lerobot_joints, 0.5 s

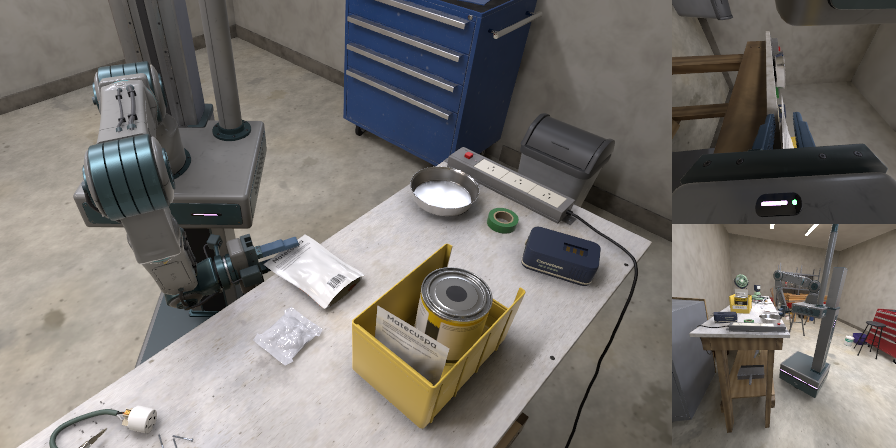R joints -20 74 2 130 -92 -93 64, 230 311 886, -35 93 10, 0 -11 99, 26. Torso joints 580. Camera 933 396 1589, -74 0 -67, -1 100 1
{"j1.pos": -19.7, "j2.pos": 73.9, "j3.pos": 2.4, "j4.pos": 129.9, "j5.pos": -91.7, "j6.pos": -93.2, "j7.pos": 63.7, "grip.pos": 23, "t1.pos": 579.7}

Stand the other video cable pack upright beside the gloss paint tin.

{"j1.pos": -19.9, "j2.pos": 74.0, "j3.pos": 2.7, "j4.pos": 129.9, "j5.pos": -91.2, "j6.pos": -93.0, "j7.pos": 63.7, "grip.pos": 0, "t1.pos": 579.6}
